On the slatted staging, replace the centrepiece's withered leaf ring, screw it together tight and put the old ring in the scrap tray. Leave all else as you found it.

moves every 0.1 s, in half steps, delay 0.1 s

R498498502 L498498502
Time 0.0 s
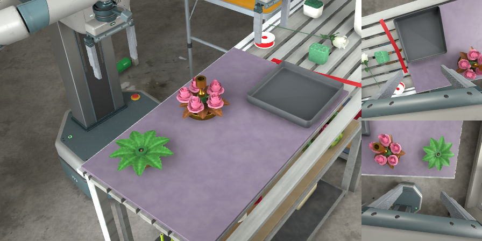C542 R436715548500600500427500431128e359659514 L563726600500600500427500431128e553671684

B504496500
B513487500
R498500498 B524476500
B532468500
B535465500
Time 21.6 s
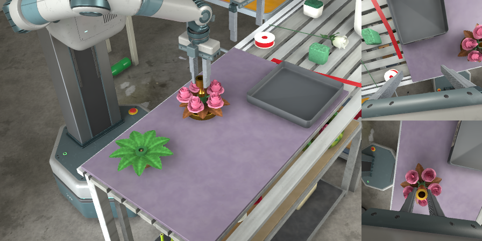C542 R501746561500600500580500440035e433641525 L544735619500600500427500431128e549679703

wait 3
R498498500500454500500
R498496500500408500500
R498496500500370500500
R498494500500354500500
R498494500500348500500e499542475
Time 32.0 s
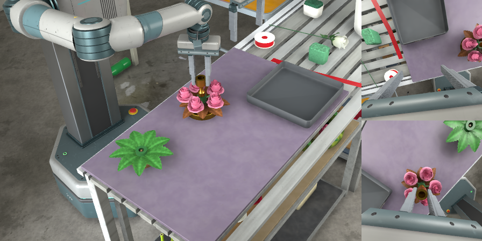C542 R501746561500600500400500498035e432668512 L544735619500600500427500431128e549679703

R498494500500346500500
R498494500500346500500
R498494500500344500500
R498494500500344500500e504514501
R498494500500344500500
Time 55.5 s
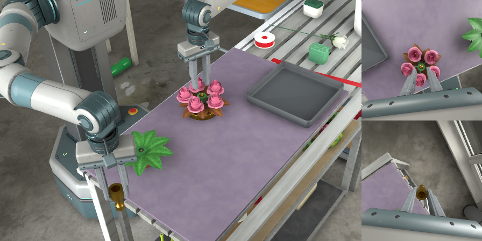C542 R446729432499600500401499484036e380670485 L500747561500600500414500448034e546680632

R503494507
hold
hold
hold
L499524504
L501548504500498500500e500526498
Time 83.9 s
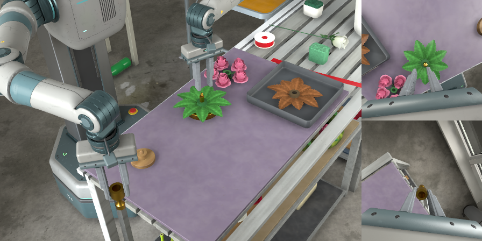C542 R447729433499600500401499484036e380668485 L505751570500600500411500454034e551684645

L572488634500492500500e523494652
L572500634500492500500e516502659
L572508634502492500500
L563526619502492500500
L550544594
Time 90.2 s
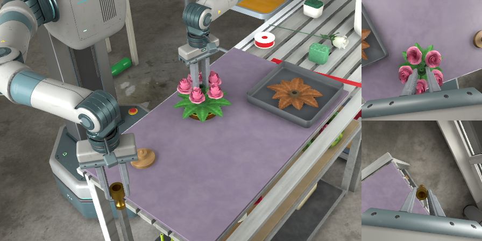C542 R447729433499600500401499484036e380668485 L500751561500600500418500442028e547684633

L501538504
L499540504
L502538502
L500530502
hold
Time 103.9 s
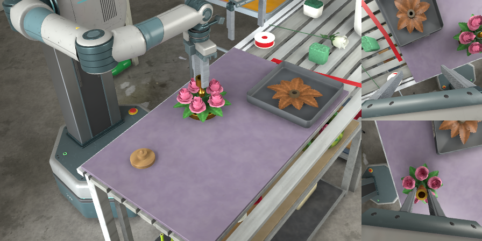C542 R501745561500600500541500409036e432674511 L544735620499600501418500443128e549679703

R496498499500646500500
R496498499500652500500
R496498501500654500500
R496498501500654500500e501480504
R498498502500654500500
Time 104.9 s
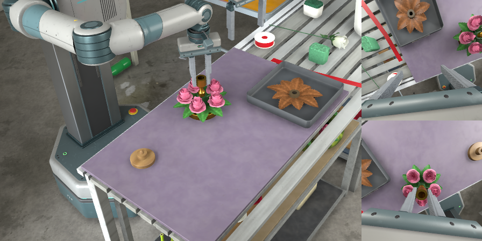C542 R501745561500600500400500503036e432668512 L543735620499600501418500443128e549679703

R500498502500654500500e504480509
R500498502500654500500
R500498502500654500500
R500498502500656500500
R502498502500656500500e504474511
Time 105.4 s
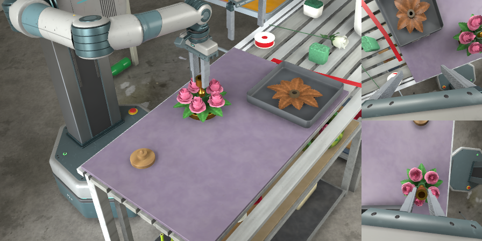C542 R500746561500600500452500588036e432663513 L543735620499600501418500443128e549679703

R502498502500656500500
R502498500500654500500
R502498500500654500500
R502498500500654500500e503470515
R502498500500656500500
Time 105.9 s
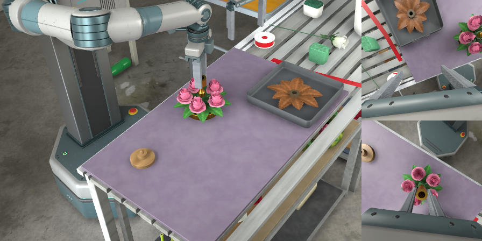C542 R500746561500600500552500585036e432658515 L543735620499600501418500443128e549679703

R502498498500656500500
R500498498500656500500
R500498498500656500500
R500498498500656500500
R500498498500648500500
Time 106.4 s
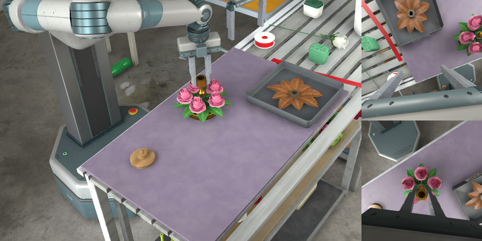C542 R501746562500600500600500498036e432651518 L544735620499600500418500443128e549679703

R498498498500608500500
R498498498498564500500
hold
hold
hold
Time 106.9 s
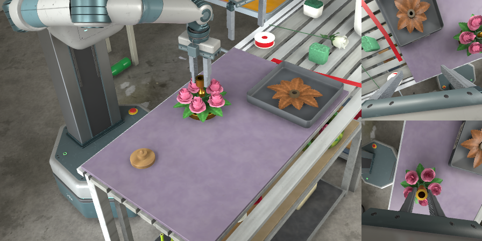C542 R501746562500600500582500443036e433647520 L544735620499600501418500443128e549679703

hold
R498498498500500500510
R498498498500500500508
hold
hold
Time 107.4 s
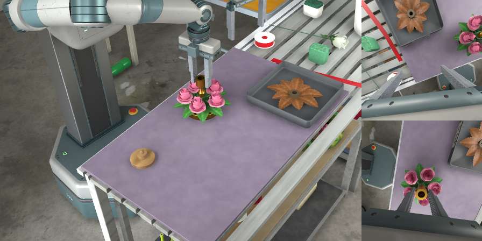C542 R501746561500600500582500442044e433647520 L544735620499600501418500443128e549679703

R498498502498492500500
R498498502498452500500
R498498502500408500500
R496500501500372500500e500534482
R496500499500356500500
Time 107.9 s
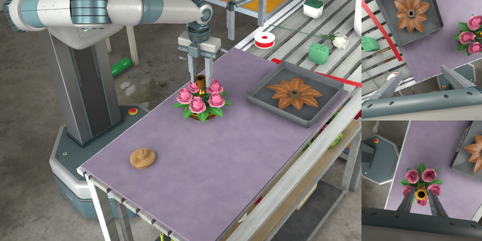C542 R501746561500600500595500468044e433650519 L544735620499600500418500443128e549679703

R498498500500350498500
R498498500500346500500
R498498500500346500500
R498498500500346500500
R498498502500346500500
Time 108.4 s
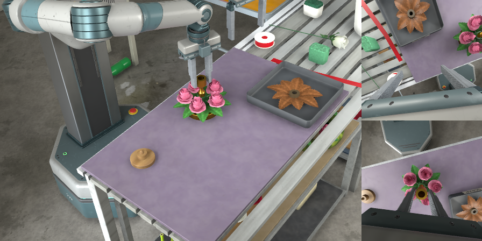C542 R501746561500600500577500563044e432657515 L544735620499600501418500443128e549679703

R498498502500346500500e500532490
R496498501500346500500
R498498500500344500500
R498498500500344500500
R498498500502346500500
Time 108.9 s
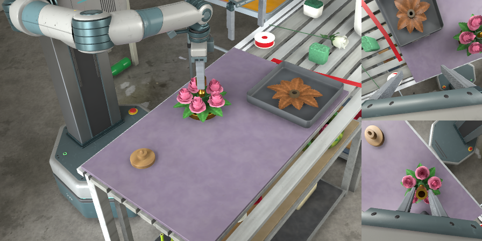C542 R501746561500600500484500599044e432663513 L544735620499600501418500443128e549679703

R496500499500346500500e499524494
R498498500500346500500
R496498501500344500500
R498498502500344500500
R498498500500346500500
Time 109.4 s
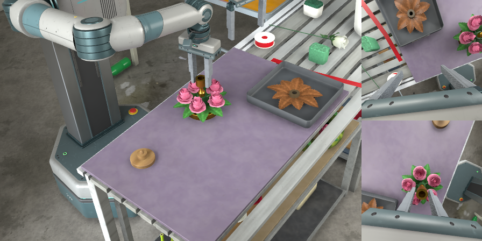C542 R501746561500600500407500536044e432668512 L544735620499600500418500443128e549679703

R498498500500346500500
R496500499500346500500e502518498
R498498500500346500500
R498498500500346500500
R498498500500344500500
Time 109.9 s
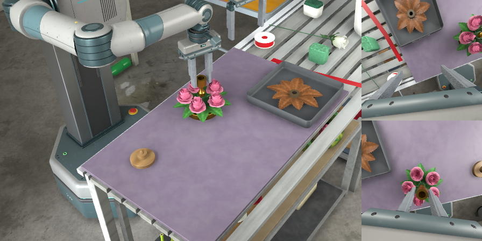C542 R501746561500600500422500437044e432671511 L544735620499600500418500443128e549679703

R498498500500344500500
R498498502500344500500
R496498499500346500500
R496498501500354500500e502510500
R498498502500392500500
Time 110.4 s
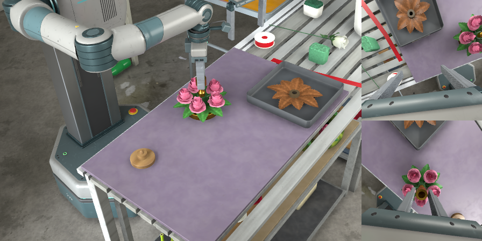C542 R501746561500600500515500401044e432674511 L544735620499600501418500443128e549679703

R498498502500436500500
hold
R498498500500490500460
R498498500500498500460
R498498500500500500460
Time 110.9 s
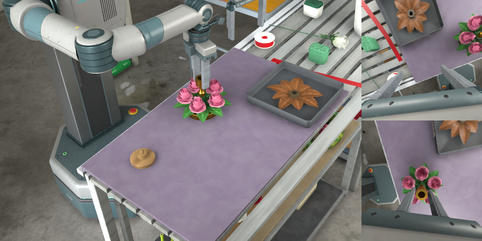C542 R501746561500600500551500414044e432674511 L544735620499600501418500443128e549679703

hold
R496498499500500498460
R498498500500500498490
R498498500500500500490
R498498500500500500490
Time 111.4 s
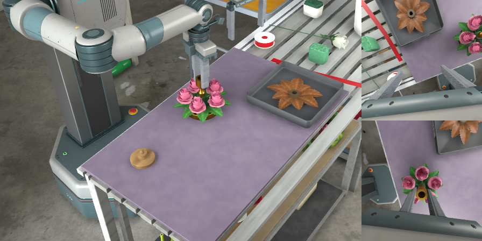C542 R501746561500600500551500414035e432674511 L544735620499600501418500443128e549679703

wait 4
R498498500498546500500
R498498500498594500500
R496500499500632500500
R496500499500646500500
R496498499500652500500
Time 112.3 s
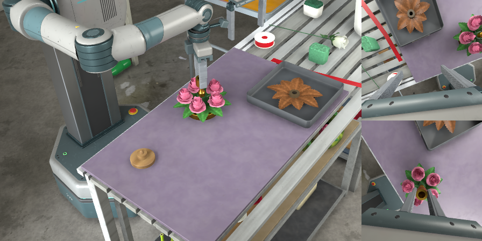C542 R501746561500600500506500400035e432674511 L544735620499600501418500443128e549679703

R496498499500654500500e503486505
R498498502500654500500
R498498502500654500500
R498498502500654500500
R498498502500654500500e505482507
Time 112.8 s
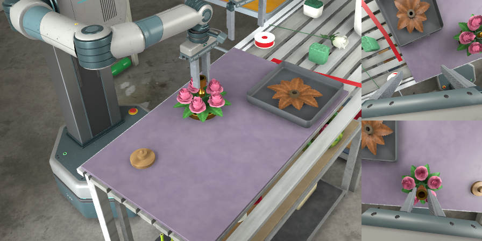C542 R501746561500600500417500444035e432671511 L544735620499600501418500443128e549679703

R498498502500654500500
R498500502500656500500
R500500502500656500500
R500500502500656500500e504480509
R500500502500654500500
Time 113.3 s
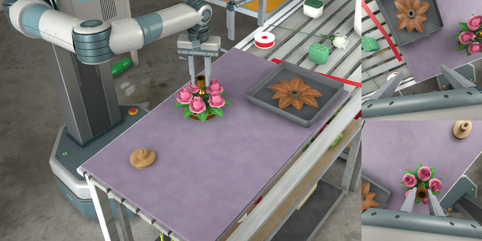C542 R501746561500600500410500544035e432667512 L543735620499600501418500443128e549679703

R500500502500654500500
R500498502500654500500
R502498502500656500500
R502498500500656500500e504474511
R502498500500656500500
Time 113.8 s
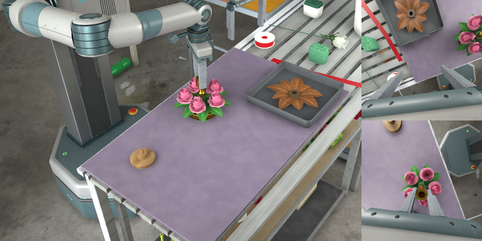C542 R500746561500600500492500600035e432662513 L543735620499600501418500443128e549679703

R502498500500656498500
R502498500500656498500
R502498500500654498500
R500498500500654500500e505466517
R500498498500654500500
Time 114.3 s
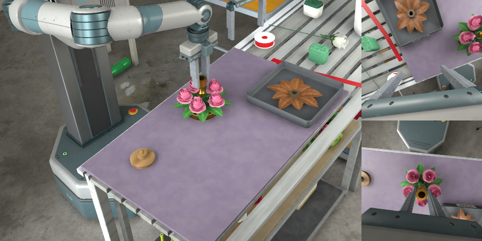C542 R501746561500600500582500557035e432656516 L544735620499600501418500443128e549679703

R500500498500656500500
R500500498498656500500
R500500498498648500500
R498498498498608500500
R498498498498564500500
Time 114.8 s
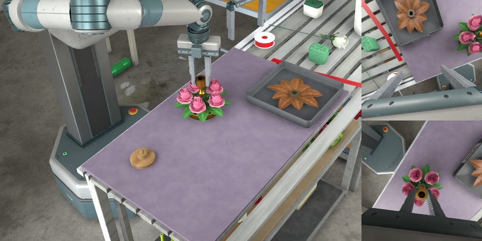C542 R501746561500600500591500459035e433649519 L544735620499600501418500443128e549679703

hold
hold
hold
hold
R498498498498500500510
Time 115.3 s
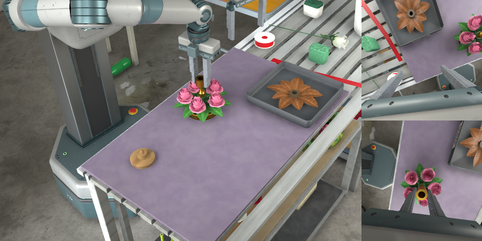C542 R501746561500600500582500443035e433648520 L544735620499600501418500443128e549679703

R498498498498500500508
R498498500500492500500
R498498502500454500500
R498498502500408500500
R498500502500372500500
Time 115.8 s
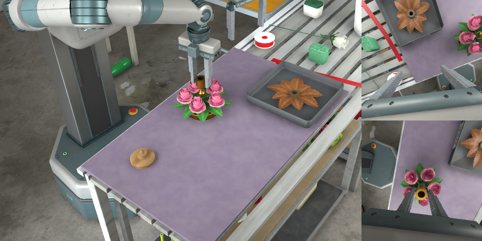C542 R501746561500600500588500453043e433649519 L544735620499600500418500443128e549679703

R498500500500356500500
R498500502500350500500
R496498499500346500500
R496498499500346500500
R498498500500346498500e499532487
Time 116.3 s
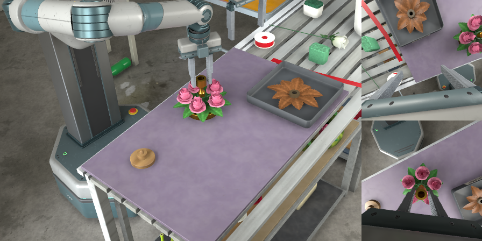C542 R501746561500600500589500546043e432657515 L544735620499600500418500443128e549679703

R498498500500346498500
R498498502500344498500
R496498501500344500500
R498498502500344500500
R498498500500346500500
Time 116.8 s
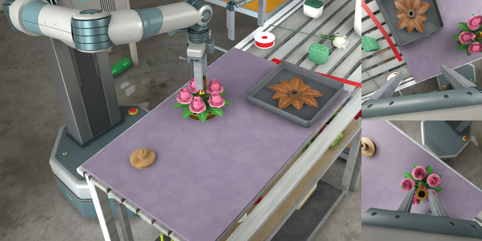C542 R501746561500600500505500600043e432663513 L544735620499600500418500443128e549679703

R498498500500346500500
R496498499500346500500e501520496
R496498499500346500500
R496498499500346500500
R498498500500346500500
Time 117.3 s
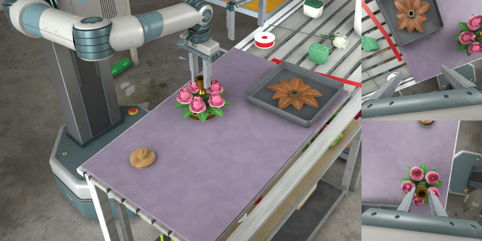C542 R501746561500600500416500554043e432667512 L544735620499600501418500443128e549679703

R498498500500344500500
R498498500500344500500
R498500500500344500500
R498498500500346500500
R498498500500346500500e504516501
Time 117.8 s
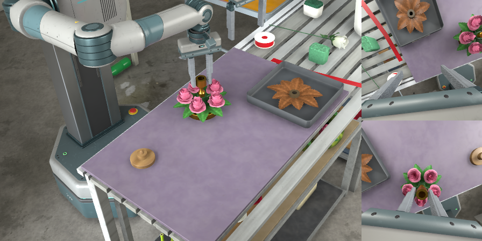C542 R501746561500600500411500454043e432671511 L544735620499600501418500443128e549679703

R498498502500346500500
R498498502500346500500
R498498502500346500500
R496498499500346500500
R498498500500352500500
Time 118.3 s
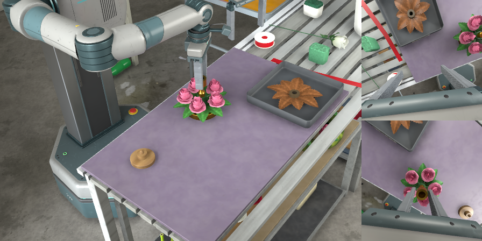C542 R501746561500600500494500400043e433674511 L544735620499600501418500443128e549679703

R498498500500390500500
hold
hold
R496498501500490500460
R496498501500496498460
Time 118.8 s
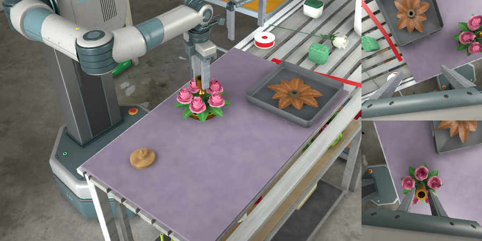C542 R501746561500600500550500413043e433675511 L544735620499600501418500443128e549679703

R496498499500500498465
hold
hold
hold
R498498500500546500500e505494505
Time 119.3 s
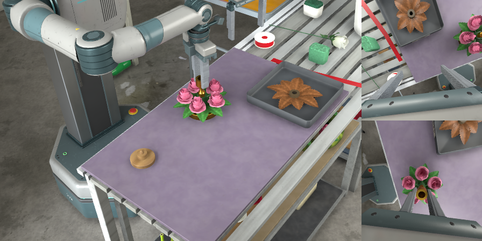C542 R501746561500600500550500414035e432676511 L544735620499600501418500442128e549679703

R498500500500592500500
R498500500500630500500
R498500500500646500500
R496500499500652500500e503486505
R496500499500654500500
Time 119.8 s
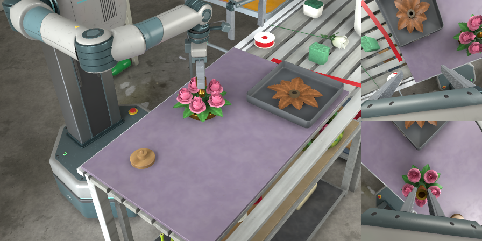C542 R501746561500600500476500403035e432673511 L544735620499600501418500443128e549679703

R496500501500654500500
R498500502500656500500
R498500502500656500500
R498500502500656500500e505484507
R498500502500654500500
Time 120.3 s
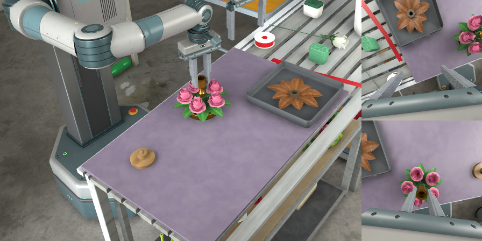C542 R501746561500600500404500472035e432670512 L543735620499600501418500443128e549679703

R498500502500654500500
R500500502500654500500
R500500502500654500500
R500500502500656500500e501478506
R500500502500656498500
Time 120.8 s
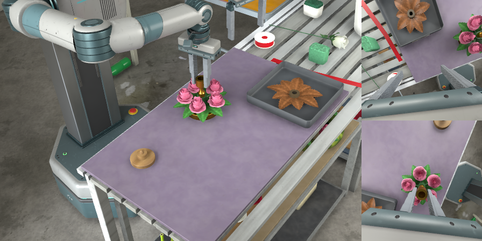C542 R501746561499600500428500569035e432667512 L543735620499600501418500443128e549679703

R500500502500656498500
R500498502500654498500
R502498500500654498500
R502498500500654498500
R502500500500656498500e502472511
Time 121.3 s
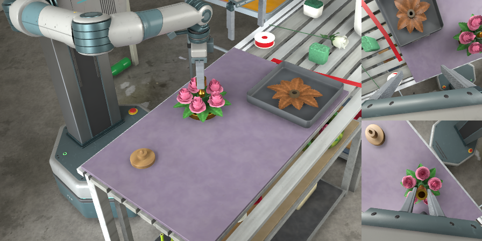C542 R500746561499600500523500597035e432662513 L544735620499600501418500443128e549679703

R502500500498656498500
R500500500498656500500
R500500500498654500500
R500500498498654500500
R500500498498654500500
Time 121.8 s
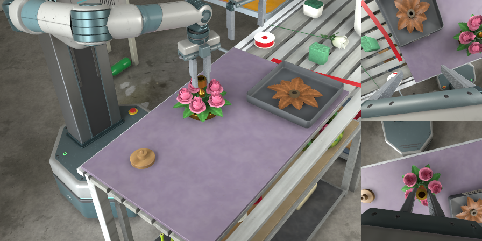C542 R501746561500600501596500529035e432656516 L544735620499600501418500443128e549679703

R500500498498656500500
R500500498498648500500
R498500498498610500500e506472520
hold
hold
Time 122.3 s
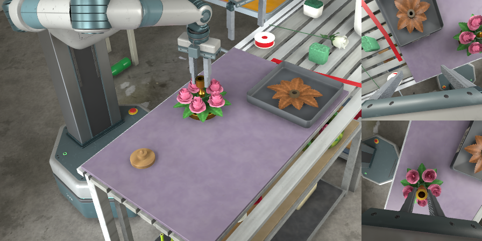C542 R501746561500600500584500446035e433650519 L544735620499600501418500443128e549679703

hold
hold
hold
R498498500500500500510
R498498500500500500509
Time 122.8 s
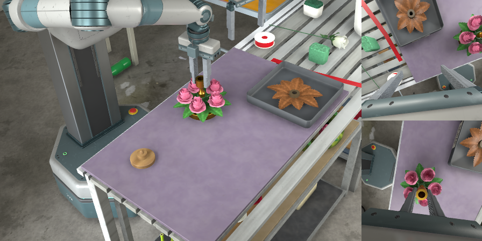C542 R501746561500600500582500443045e433649519 L544735620499600501418500443128e549679703

R498498500500492500500
R498498500498454500500
R498498500498408500500
R498498500500372500500
R498498502500356500500
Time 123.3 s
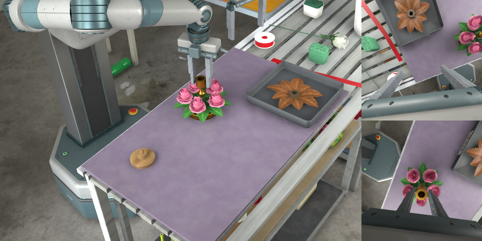C542 R501746561500600500597500476044e433652518 L544735620499600500418500443128e549679703

R498498500500350500500
R498498502500346500500
R498498500500346500500e501534488
R498498500500346500500
R498498500500346498500
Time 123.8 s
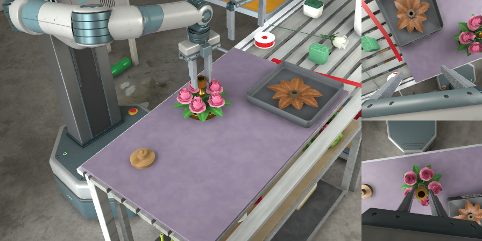C542 R501746561500600500563500578044e432659515 L544735620499600500418500443128e549679703

R496498501500344498500
R496500501500344500500
R496498499500344500500
R498500500500346500500e505528497
R498498500500346500500
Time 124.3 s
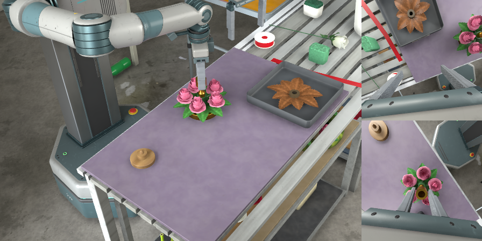C542 R501746561500600500474500596044e432665513 L544735620499600501418500443128e549679703

R498498500500346500500
R498498500500346500500
R496498499500346500500
R498498500500346500500e502520498
R496498501500344500500
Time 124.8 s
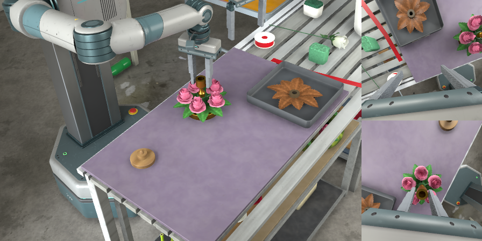C542 R501746561500600500403500526044e432669512 L544735620499600501418500443128e549679703

R498500502500344500500
R498498502500344500500
R498498500500346500500
R498498500500346500500
R498498500500346500500e504514501
